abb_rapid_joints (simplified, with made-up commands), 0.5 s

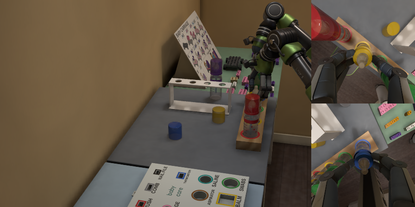R joints 17 -9 133 43 -109 121, 385 -237 150, 0 2 -100, -47 -88 -2, 35, tips 0 -26 145, 12 26 146, -12 26 146. L joints -46 -3 126 -3 -82 165, 382 -44 145, 17 13 -98, 55 -83 -1, 35, tips 0 26 144, 12 -26 145, -12 -27 144. Torso joints 644. Base. Camera 285 1401 831, 28 -85 -45, -96 -29 -5
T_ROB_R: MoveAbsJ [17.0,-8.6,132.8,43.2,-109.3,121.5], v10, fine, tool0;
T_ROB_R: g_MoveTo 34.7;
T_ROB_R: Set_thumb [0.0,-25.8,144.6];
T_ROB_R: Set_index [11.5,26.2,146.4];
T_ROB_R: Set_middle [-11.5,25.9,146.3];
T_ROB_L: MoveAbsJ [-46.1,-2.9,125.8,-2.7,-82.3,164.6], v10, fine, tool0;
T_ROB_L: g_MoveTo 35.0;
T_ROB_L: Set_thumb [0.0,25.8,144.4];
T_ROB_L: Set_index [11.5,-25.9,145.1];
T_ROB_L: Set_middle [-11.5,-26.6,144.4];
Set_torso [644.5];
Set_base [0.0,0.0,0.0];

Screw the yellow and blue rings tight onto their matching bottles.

T_ROB_R: MoveAbsJ [12.2,-15.2,137.6,23.4,-88.1,152.1], v200, fine, tool0;
T_ROB_R: g_MoveTo 20.0;
T_ROB_R: Set_thumb [0.0,4.5,132.3];
T_ROB_R: Set_index [11.5,-2.7,135.4];
T_ROB_R: Set_middle [-11.5,-3.0,134.4];
T_ROB_L: MoveAbsJ [-34.5,-3.1,123.7,32.5,-95.0,113.9], v300, fine, tool0;
T_ROB_L: g_MoveTo 20.2;
T_ROB_L: Set_thumb [0.0,-7.1,129.4];
T_ROB_L: Set_index [11.5,-0.7,137.5];
T_ROB_L: Set_middle [-11.5,0.5,136.9];
Set_torso [642.2];
Set_base [0.0,0.1,0.0];
